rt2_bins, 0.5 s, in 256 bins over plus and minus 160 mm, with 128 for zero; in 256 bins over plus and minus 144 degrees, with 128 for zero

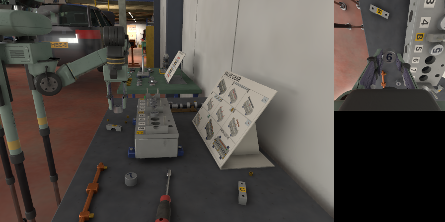R 570 -230 164, -1 0 -100, 100 0 -1, 33. Base. Camera 681 -1053 418, 9 94 -33, 100 -9 2

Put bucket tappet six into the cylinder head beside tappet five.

0 219 107 141 128 128 128 197 128 128 128
